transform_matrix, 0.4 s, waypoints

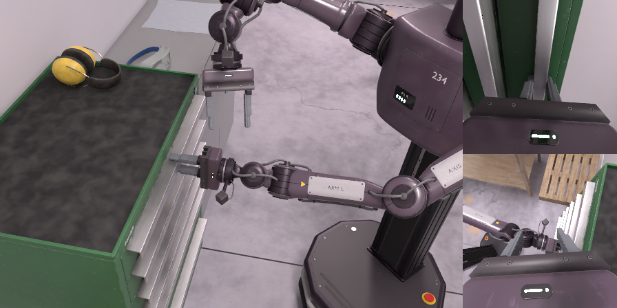R 562 -178 237, 23 45 -86, 89 -46 0, 70. L 649 -295 64, 71 -71 1, 0 0 100, 24. Camera 1024 487 880, -43 -60 -67, -83 56 3
right matrix: 0.393 0.890 0.229 0.562 0.769 -0.455 0.449 -0.178 0.504 -0.001 -0.864 0.237; gripper: 0.070
left matrix: 0.709 -0.004 0.705 0.649 0.705 0.004 -0.709 -0.295 0.000 1.000 0.006 0.064; gripper: 0.024

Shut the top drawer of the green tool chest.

right matrix: 0.392 0.890 0.234 0.562 0.770 -0.457 0.445 -0.178 0.503 0.006 -0.864 0.237
left matrix: 0.707 -0.003 0.707 0.652 0.707 0.000 -0.707 -0.297 0.003 1.000 0.002 0.064; gripper: 0.040
